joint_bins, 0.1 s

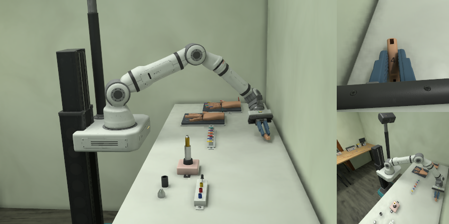R joints -18 62 72 120 -67 -51, 737 35 35, 21 -77 -60, -97 -26 0, 15. Torso joints 494. Base. Camera 561 -1678 581, -15 96 -25, 99 14 -4

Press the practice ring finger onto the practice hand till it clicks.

127 121 135 127 130 127 0 128 128 128 128
